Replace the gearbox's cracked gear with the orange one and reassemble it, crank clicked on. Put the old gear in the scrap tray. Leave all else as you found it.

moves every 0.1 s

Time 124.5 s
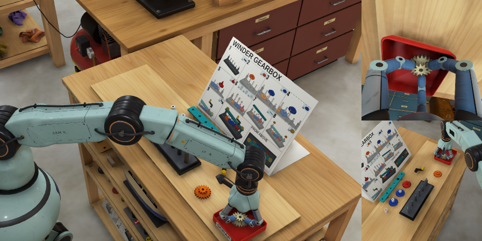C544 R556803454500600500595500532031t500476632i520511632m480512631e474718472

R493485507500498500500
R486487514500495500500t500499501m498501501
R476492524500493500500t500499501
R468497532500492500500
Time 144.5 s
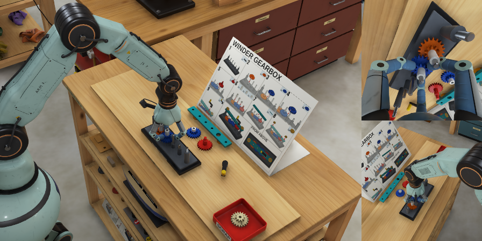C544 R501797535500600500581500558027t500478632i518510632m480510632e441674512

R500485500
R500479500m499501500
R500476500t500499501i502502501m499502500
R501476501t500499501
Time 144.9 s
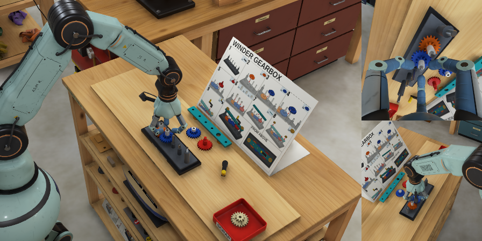C544 R501788535500600500581500558033t500475632i521511632m478512632e437670511

R505480503
R517493510
R529507518500501500500
R538519523500502500500
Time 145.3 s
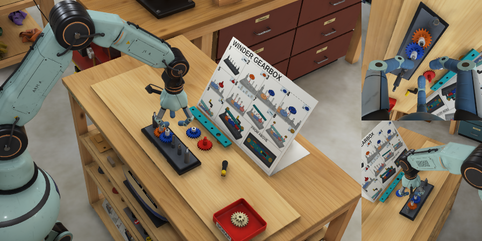C544 R508784539500600500582500557035t500474633i522513632m478513632e440673512

R540524525500502500500
R534524521
R525522515500501499500
R514519508
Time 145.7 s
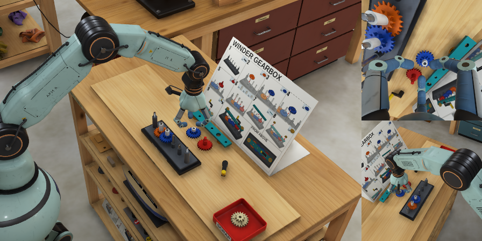C544 R521793547499600499583501556035t500474633i522513632m478513632e453689518

R505515503
R501509501501500499500
hold
hold
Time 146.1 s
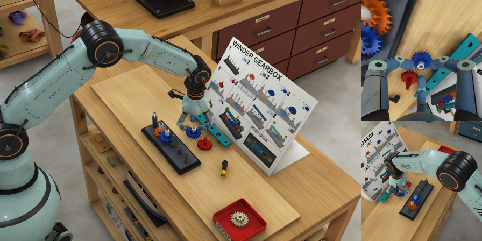C544 R524798548500600500583500555035t500474633i522513632m478513632e455691519

hold
R500506500
R500512500
R501514500
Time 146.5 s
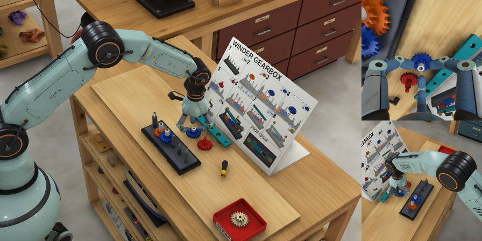C544 R524800548500600500583500555035t500474633i522513632m478513632e455692520

R500513500t500506500i496498500m504498500
R500508500
R500503500t500505500i496498500m504498500
R500502500t500503500i496497500m504498500
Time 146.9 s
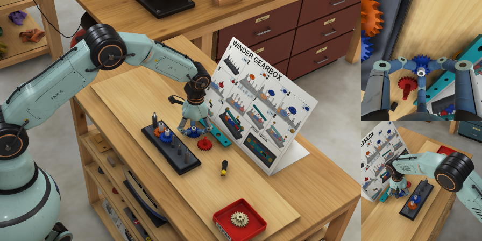C544 R524805548500600500583500555027t500480633i519511632m481511632e456694520

R500502500t500498500i500499500m500499500
R500502500t500500498i497498498m503498498
Rt500502497i495497496m505497496
R500494500t500504498i494498497m506497497
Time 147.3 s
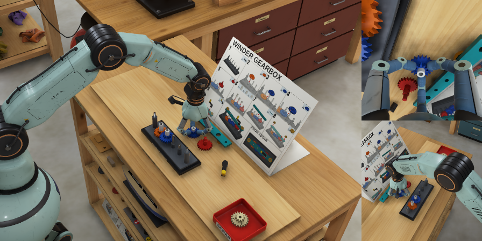C544 R524805548500600500583500555025t500479632i518510632m482510632e457695520

R500486500
R500479500t500503499i495498498
R499476499
R495475494
